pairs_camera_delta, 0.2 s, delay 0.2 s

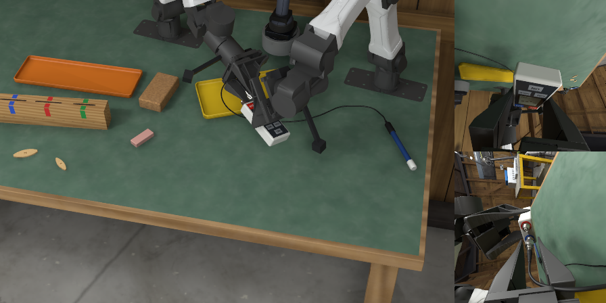R 49 -122 1666, 59 73 -34, -32 60 73, 28. L 83 -66 1630, -57 19 80, -74 29 -60, 55. Camera 1250, -4 -69 -72

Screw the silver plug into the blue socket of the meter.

R: position x=+3 y=-1 z=+1 rotation rx=-4.6 ry=-5.6 rz=+2.1 grip=-24 | L: position x=+0 y=+0 z=+0 rotation rx=+0.0 ry=+0.0 rz=+0.0 grip=-10
